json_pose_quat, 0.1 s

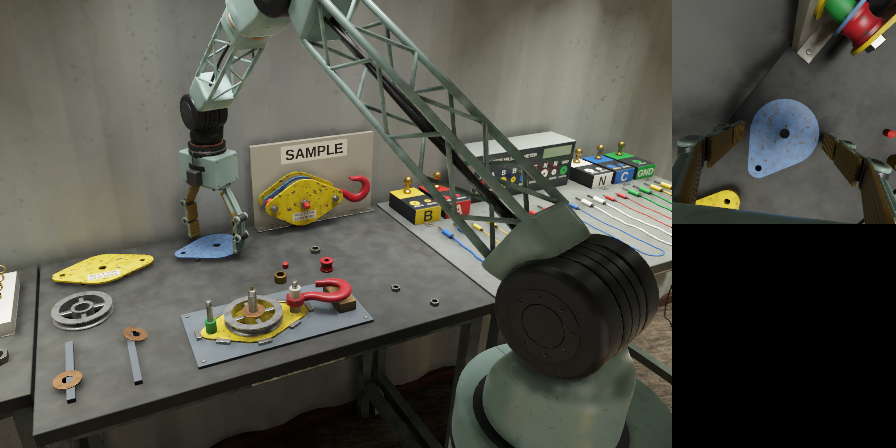R 275 -894 31, 0 0 -100, -54 84 0, 145. Camera 520 376 694, -38 -82 -44, -91 42 1
{"arm": {"position": [0.275, -0.894, 0.031], "rotation": [0.002, -0.283, 0.959, 0.000], "gripper": 0.145}}

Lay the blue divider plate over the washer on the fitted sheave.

{"arm": {"position": [0.275, -0.894, 0.024], "rotation": [0.001, -0.283, 0.959, -0.001]}}
